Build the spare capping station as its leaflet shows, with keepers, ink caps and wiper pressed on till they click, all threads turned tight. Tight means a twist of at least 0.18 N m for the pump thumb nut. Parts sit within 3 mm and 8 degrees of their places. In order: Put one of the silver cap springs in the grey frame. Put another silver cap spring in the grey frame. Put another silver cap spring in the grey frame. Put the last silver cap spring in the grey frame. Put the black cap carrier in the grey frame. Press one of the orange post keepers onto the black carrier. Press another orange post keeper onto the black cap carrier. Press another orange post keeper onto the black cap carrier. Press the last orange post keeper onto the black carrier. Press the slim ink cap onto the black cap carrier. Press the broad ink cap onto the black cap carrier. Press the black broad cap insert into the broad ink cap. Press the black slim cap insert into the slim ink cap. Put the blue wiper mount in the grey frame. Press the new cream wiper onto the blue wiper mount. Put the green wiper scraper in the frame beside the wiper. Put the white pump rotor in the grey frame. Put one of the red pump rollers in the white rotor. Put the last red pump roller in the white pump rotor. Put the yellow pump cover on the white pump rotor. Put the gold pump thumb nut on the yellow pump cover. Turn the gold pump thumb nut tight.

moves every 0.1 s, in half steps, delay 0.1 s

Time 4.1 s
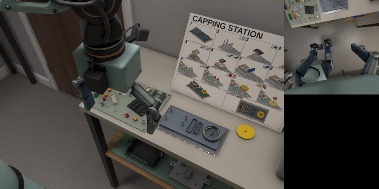C547 R481609337500600501589500455138e398522313

hold
B500498504
B500493514
B501487527
B502480540
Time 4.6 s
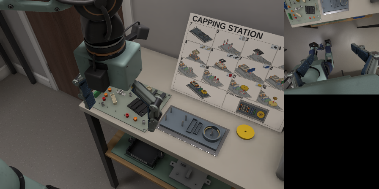C547 R482609339500600501591500459138e400522312

B503474551
B503470560
B503468565
B504467567
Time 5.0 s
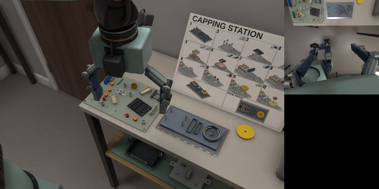C547 R487609349500600500597500475138e411522308

B504467568
B504468566
B503471559
B502475551
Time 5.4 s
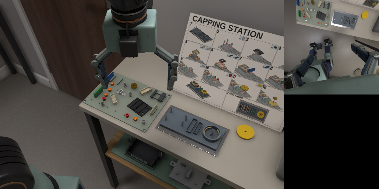C547 R490609362500600500600500495138e424522306

B502479543
B501485530
B501492516
hold
